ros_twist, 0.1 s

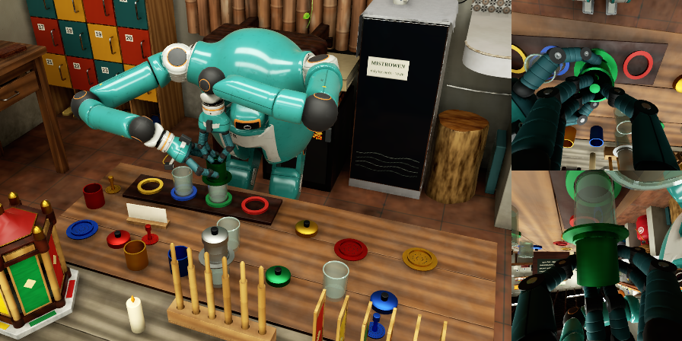R 369 -10 886, -22 82 -54, -97 -26 0, 48, tips 0 -32 145, 12 33 146, -12 32 146. L 369 -4 924, 0 -1 -100, 1 100 -1, 7, tips 0 13 145, 12 -13 147, -12 -9 146. Base. Camera 1580 525 1723, -80 -27 -54, -31 95 -2

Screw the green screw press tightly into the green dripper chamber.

right_twist: {linear: {x: 0.000, y: 0.000, z: 0.000}, angular: {x: 0.00, y: 0.00, z: 0.00}}
right_gripper: {position: 0.033}
right_thumb: {thumb_x: 0.000, thumb_y: 0.000, thumb_z: 0.000}
right_index: {index_x: 0.000, index_y: 0.000, index_z: 0.000}
right_middle: {middle_x: 0.000, middle_y: 0.000, middle_z: 0.000}
left_twist: {linear: {x: -0.004, y: 0.001, z: 0.002}, angular: {x: 0.00, y: 0.00, z: 0.72}}
left_gripper: {position: 0.012}
left_thumb: {thumb_x: 0.000, thumb_y: 0.009, thumb_z: -0.003}
left_index: {index_x: 0.000, index_y: -0.013, index_z: -0.003}
left_middle: {middle_x: 0.000, middle_y: -0.009, middle_z: -0.003}
cmd_vel: {linear: {x: 0.000, y: 0.000}, angular: {z: 0.00}}
